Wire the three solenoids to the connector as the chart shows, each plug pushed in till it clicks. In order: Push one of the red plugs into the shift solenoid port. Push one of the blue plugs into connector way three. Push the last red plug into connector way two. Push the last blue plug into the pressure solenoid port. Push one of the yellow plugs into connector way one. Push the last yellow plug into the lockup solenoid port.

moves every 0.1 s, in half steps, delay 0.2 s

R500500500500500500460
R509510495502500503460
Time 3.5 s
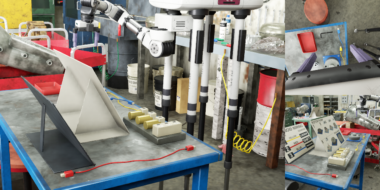C515 R429574753491599512582500558110e465537829

R523526487507498505460
R536544477513496510500
R546560471518496514460
R554572468522496518460
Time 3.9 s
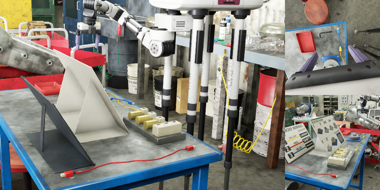C515 R432578751488598515581501559092e464536828

R555578470525496519465e462500441
R551582470526494520500e445516426
R545588473526494520500e448508408
R538584478525494519500e459498400
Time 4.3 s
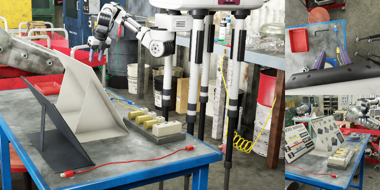C515 R443594745474592531579501561036e460533819

R533576484524496517500e465502400
R521562491518496514500
R509544498512498509500
R503524500507500505500
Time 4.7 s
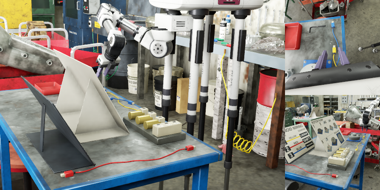C515 R451611741461580546576501565035e450534799

R503510500503500500500
R500502500
hold
R500500500500500500494
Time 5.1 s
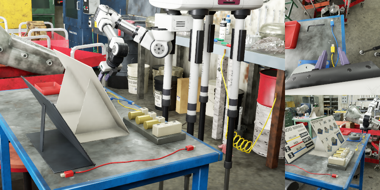C515 R451616741458576549576500565035e448536791

R495512504
R487532510
R483542514500500500504
R486542514
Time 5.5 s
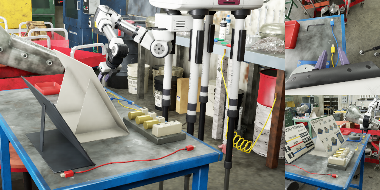C515 R450618741458576549576500565031e448536791

R489534511
R492524509
R495514507
hold
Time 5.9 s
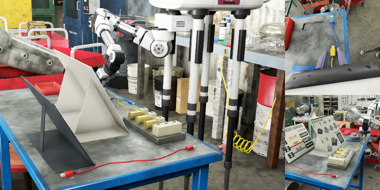C515 R447626744458576549576500565029e446541792

hold
R500500500500500500478
hold
hold
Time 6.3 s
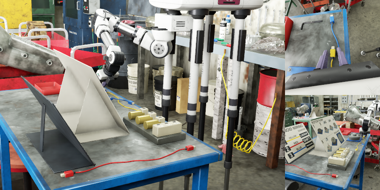C515 R447627745458576549576500565029e445542793

hold
hold
hold
hold
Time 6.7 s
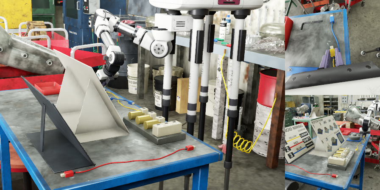C515 R447627745458576549576500565015e445542793

hold
R500488503500502500500
R498476507498504501500
R496466524500510500500
R492466539500516500500
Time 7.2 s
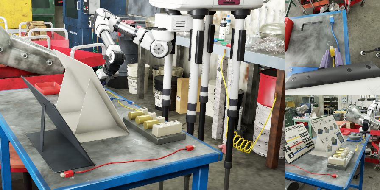C515 R447625745459576549577500564015e446541793

R488476555500522500500
R486492567500522500500
R485508565500520500500
R483518556500516500500
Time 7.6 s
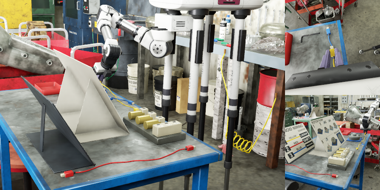C515 R445620755465577554584500554015e450537802

R485524540500510500500
R490524523500506500500
R496516511
hold
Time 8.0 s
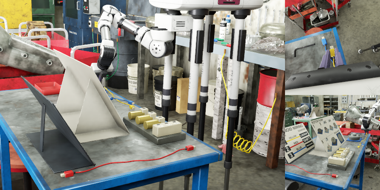C515 R442624765471577557589500545015e454537812

hold
hold
R504506502500494500500
R507510505500490500500
R505510503500492500500
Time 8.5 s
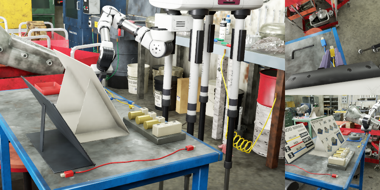C515 R441625766471577557590500544015e453538813

R502506503
hold
hold
hold
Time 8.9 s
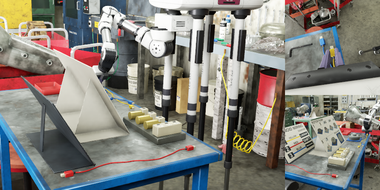C515 R442627767468577556587500549015e454539813

R500500500500500500514
R500500500500500500510
hold
hold
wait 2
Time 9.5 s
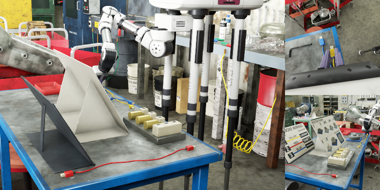C515 R442627767469577556587500549021e454539814

R502492496
R505478491
R507452479500492500500e504498505
R504422466500480500500e508498514
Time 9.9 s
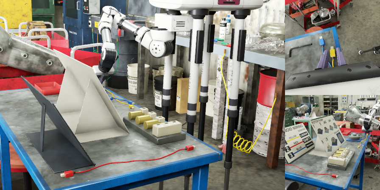C515 R443626767468577556587500549025e454538813

R499406460500470500511e517480509
R495402455501464502500e522462503
R494420459501468502500
R493450472502480499500
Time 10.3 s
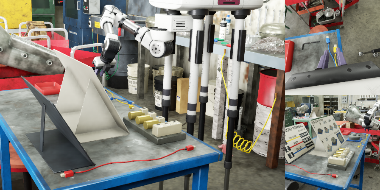C515 R443612760462577551580500560025e456536815

R493476485500490500500
hold
R500498500
hold
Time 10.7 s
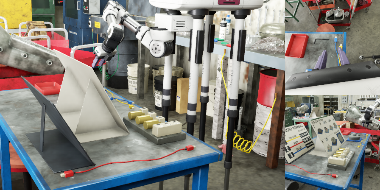C515 R442600754454577544569500572036e459531815

hold
B500501500
B499503500
B498506500
B497510500
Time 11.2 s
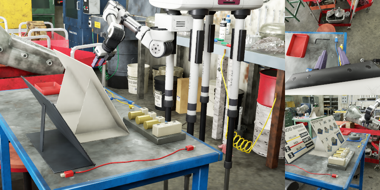C515 R442599753453577544569501573036e459531815

B496514500
B495517500
B494520500
B493523500
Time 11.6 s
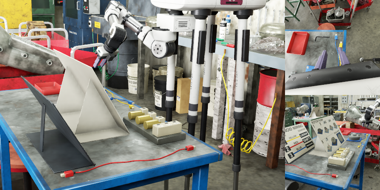C515 R445599750453577544569501573036e461531811

B493526500
B492529500
B491531500
B490534500
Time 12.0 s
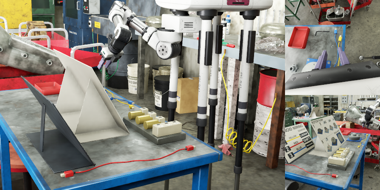C515 R452599741453577544569501573036e468531804

B489536500
B489538500
B489540500
B488542500
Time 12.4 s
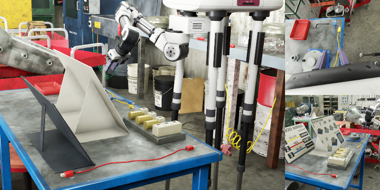C515 R462599729453577544569501573036e477531792

B487543500
B487544500
B487544500
B487545500
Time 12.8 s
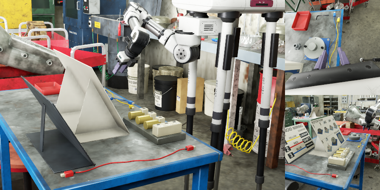C515 R474599714453577544569501573036e489531778

B487545501
B487546501
B487545500
B487545499
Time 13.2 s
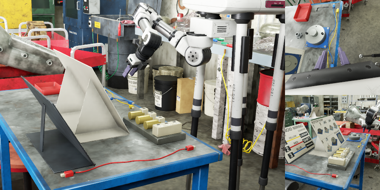C515 R487599699453577544569501573036e502531762

R500500500 B487544500
B487543500
B488541500
B488540500
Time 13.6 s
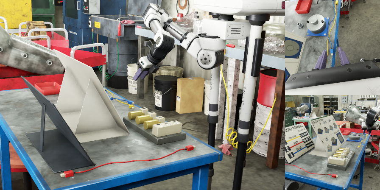C515 R499599683453577544569501573036e514531746

B489538500
B489537500
B490534500
B491532500
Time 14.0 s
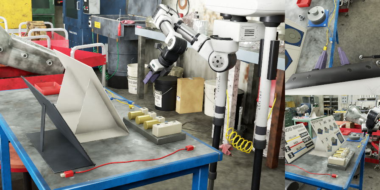C515 R511599669453577544569501573036e526531732

B492529500
B492526500
B493523501
B494520500
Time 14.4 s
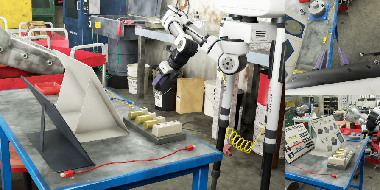C515 R519599658453577544569501573036e535531721

B495517500
B496514500
B497511500
B498507500
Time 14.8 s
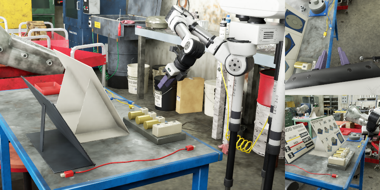C515 R525599652453577544569501573036e541531714

B499504500
hold
hold
hold
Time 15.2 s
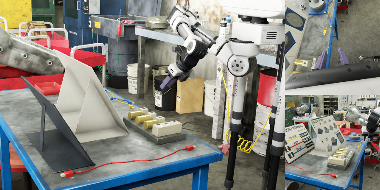C515 R527599649453577544569501573036e543531711

R500494500
R500482500e500482500
R500466500e500464500
R500452500e500454500
R500446500e503452500
